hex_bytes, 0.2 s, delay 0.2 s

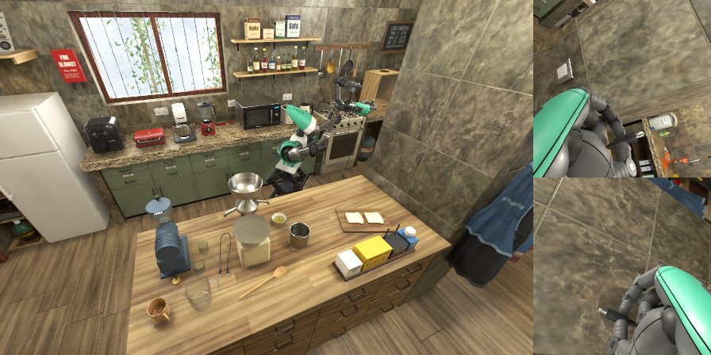R 658 435 1389, 77 -5 64, 62 29 -73, 0, tips 18 35 106, 19 56 108, 7 45 63, -10 44 56, -23 42 51. L 710 438 1807, 0 -4 -100, -96 -29 1, 1, tips 18 -35 106, 20 -56 108, 6 -46 63, -10 -44 56, -23 -42 51. Base. Camera 1155, 0 58 81, 100 0 0

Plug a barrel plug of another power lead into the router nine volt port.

800800800800800800FFF800800800800800800800800800800800800800800800800800800800800800FFF8008008008008008008008008008008008008008008006DE77776A
